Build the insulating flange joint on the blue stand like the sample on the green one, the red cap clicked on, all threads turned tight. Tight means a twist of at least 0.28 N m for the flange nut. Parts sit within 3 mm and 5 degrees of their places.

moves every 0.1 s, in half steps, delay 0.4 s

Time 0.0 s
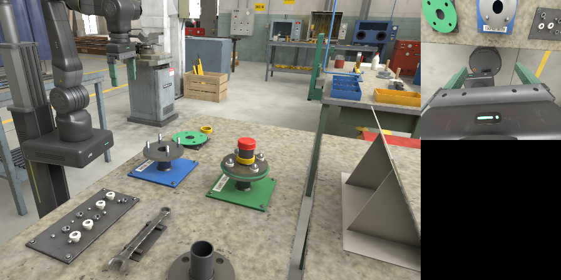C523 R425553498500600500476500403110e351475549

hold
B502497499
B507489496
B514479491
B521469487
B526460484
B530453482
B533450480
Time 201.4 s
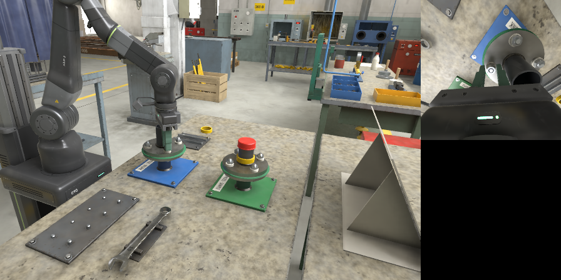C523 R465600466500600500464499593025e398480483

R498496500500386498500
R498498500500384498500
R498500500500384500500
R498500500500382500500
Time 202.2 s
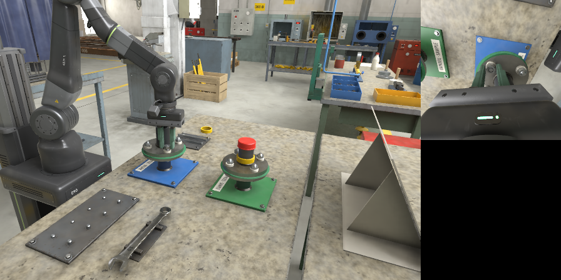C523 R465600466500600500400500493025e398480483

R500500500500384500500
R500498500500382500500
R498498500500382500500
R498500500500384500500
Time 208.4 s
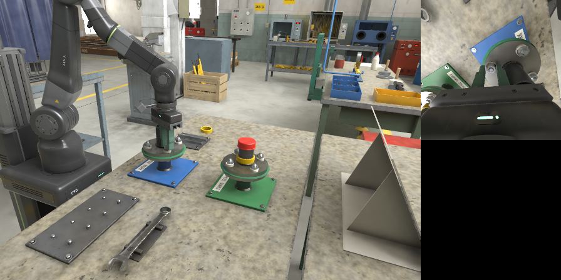C523 R465600466500600500418500557025e398480483

R498500500500382500500
R498500500500382500500
R500498500500382500500
R500498498500382500500
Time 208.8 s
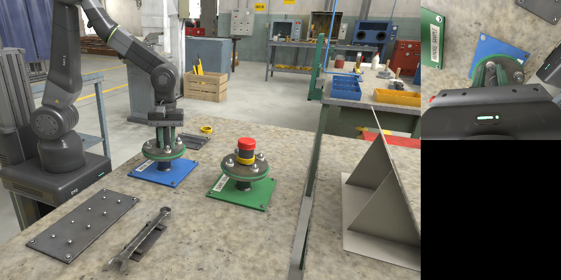C523 R465600466500600500404500472025e398480483

R498500498500384500500
R498500500500384500500
R498500500500382500500
R498498500500382500500
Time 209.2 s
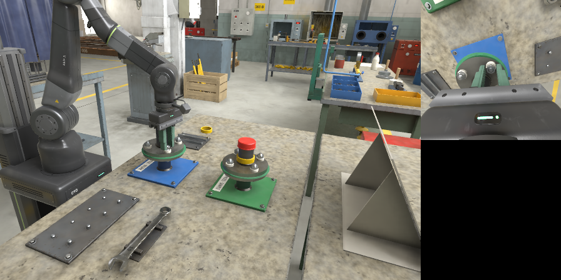C523 R465600466500600500463500407025e398480483

R498498500500384500500
R500498500500384500500
R500500500500382500500
R498500500500382498500
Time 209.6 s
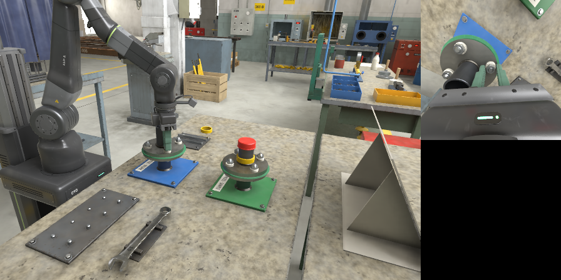C523 R465600466500600500549500413025e398480483

R498500500500382498500
R498498498500382500500
R498498498500386500500
R498500500500400500500
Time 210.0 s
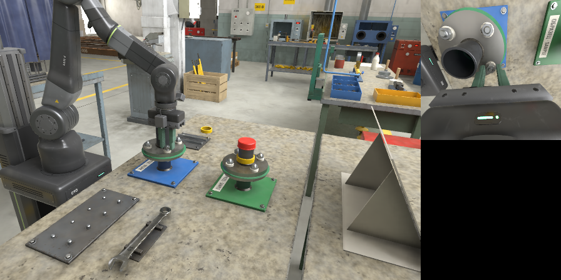C523 R465600466500600501599500484025e398480483

R498500500500420498475
R500498500500454498500
hold
hold
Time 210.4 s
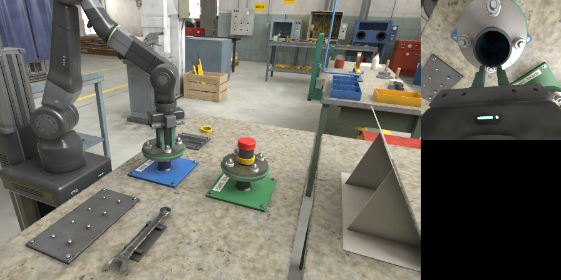C523 R465600466500600500577500563025e398480483

hold
hold
R498500500500508500500
R498500500500550500500
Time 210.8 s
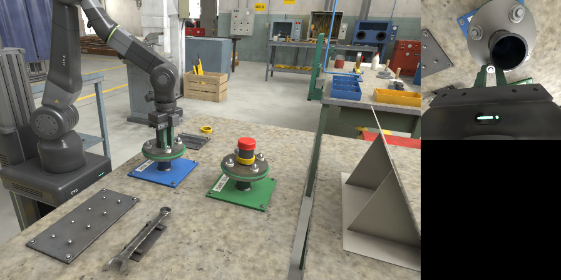C523 R465600466500600500563500578018e398480483

R498500500500594500500
R498500500500614500500
R498500500500616500500
R498500500500616500500
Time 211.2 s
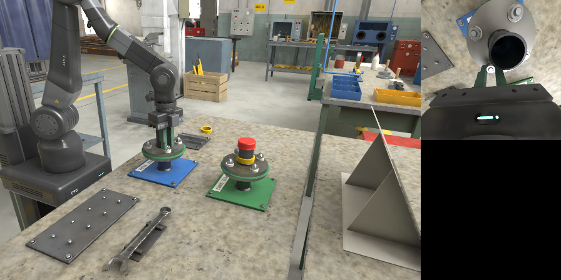C523 R465600466500600500575500566018e398480483

R498500500500618500500
R500500500502618500500
R500500500502618500500
R500500500500618500500
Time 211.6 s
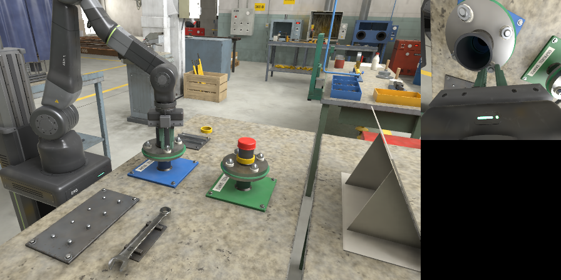C523 R465600466500600500599500485018e398480483

R500500500500616500500
R500500500500616500500
R500500500500618500500
R500500500500618500500
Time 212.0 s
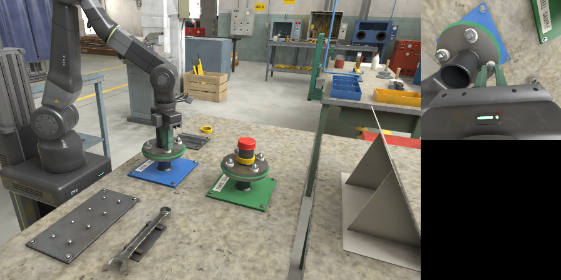C523 R465600466500600500549500413018e398480483

R500500498500618500500
R500500498500618498500
R500500498500616498500
R500500498500616500500
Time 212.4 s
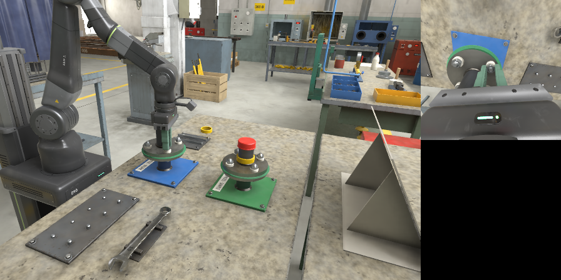C523 R465600466500600500463500407018e398480483

R500500498500618500500
R500500498500618500500
R500500498500618500500
R500500498500618500500
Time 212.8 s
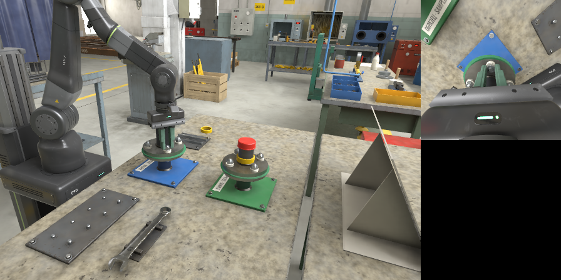C523 R465600466500600500404499471018e398480483

R498500498500614500500
R498500498500600500500
R498500498500580500510
R498500498500546500507
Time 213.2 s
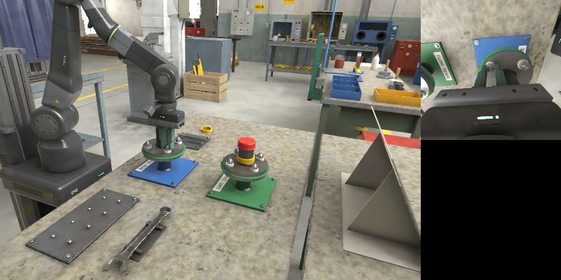C523 R465600466499600500418499557018e399480483

hold
hold
R498500498500492500500
R498498500500450500500
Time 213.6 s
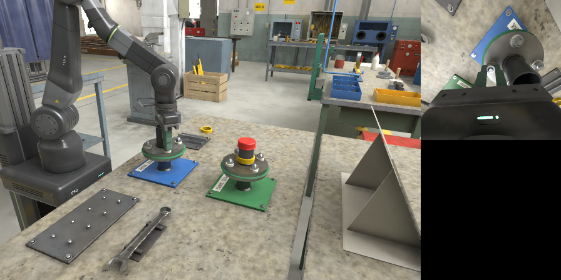C523 R465600466500600501464499593018e398480483

R500498500500406500500
R500498500500386498500
R498500500500382498500
R498500500500382500500
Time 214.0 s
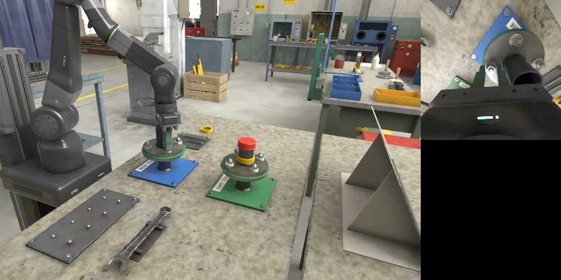C523 R465600466499600500450499586025e398480483

R498500500500384500500
R498498500500384500500
R498498498500382500500
R500500498500382500500
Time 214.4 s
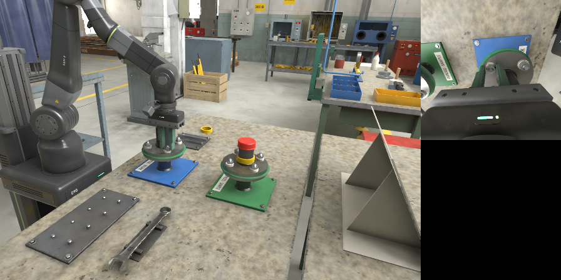C523 R465600466500600500401500516025e398480483

R500500500500382500500
R498498500500382500500
R498498500500384500500
R498500500500384500500
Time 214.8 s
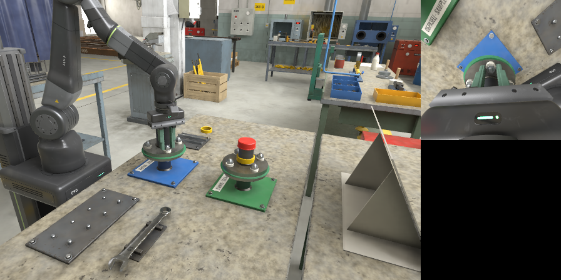C523 R465600466500600500426500433025e398480483

R498500500500382500500
R498500500500382500500
R500498498500384498500
R500498498500384498500
